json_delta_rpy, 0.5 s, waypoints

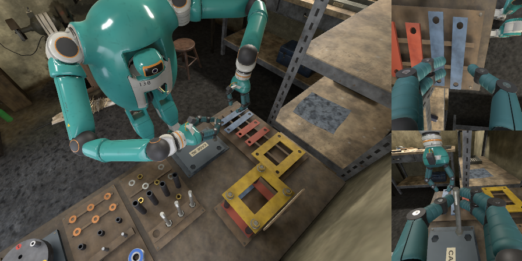R 475 56 165, 1 98 -19, 100 -1 0, 7, tips 0 -12 145, 12 11 146, -12 11 147. L 413 240 79, 4 -14 -99, -100 0 -4, 36, tips 0 27 146, 12 -26 147, -12 -26 147. Base. Camera 794 -251 705, -49 34 -80, 62 79 -5

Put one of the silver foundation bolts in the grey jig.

{"right": {"position": {"x": -1.3, "y": 5.2, "z": -22.7}, "rotation": {"roll": 0.1, "pitch": 0.1, "yaw": 0.3}, "grip": 0.00, "thumb": {"thumb_x": 0.0, "thumb_y": 9.1, "thumb_z": -3.6}, "index": {"index_x": 0.0, "index_y": -6.9, "index_z": -2.5}, "middle": {"middle_x": 0.0, "middle_y": -7.6, "middle_z": -2.4}}, "left": {"position": {"x": -0.2, "y": -0.3, "z": 0.2}, "thumb": {"thumb_x": 0.0, "thumb_y": -0.3, "thumb_z": -0.8}, "index": {"index_x": 0.0, "index_y": -0.3, "index_z": 0.4}, "middle": {"middle_x": 0.0, "middle_y": -0.3, "middle_z": 0.4}}}
